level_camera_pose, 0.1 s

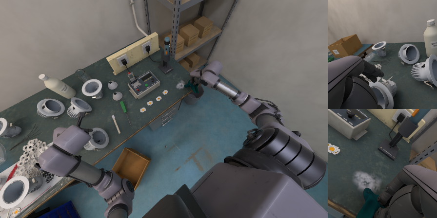R 215 682 467, 9 99 -11, -57 15 81, 0, tips 14 38 124, 21 51 126, 5 51 125, -11 47 122, -28 48 109. L -419 530 92, -15 96 24, 99 14 6, 96, tips 15 12 123, 26 -105 124, 5 -106 125, -16 -106 122, -40 -102 103. Base. Camera 1526, 0 93 36, 100 0 0
R554670367509599489443515581000t500500500i500500500m500500500r500500500l500500500 L395632273485596524599514506096t500500500i500500500m500500500r500500500l500500500 B500500500

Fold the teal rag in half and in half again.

R561670358515597480441525577000t506537480i498479489m500489494
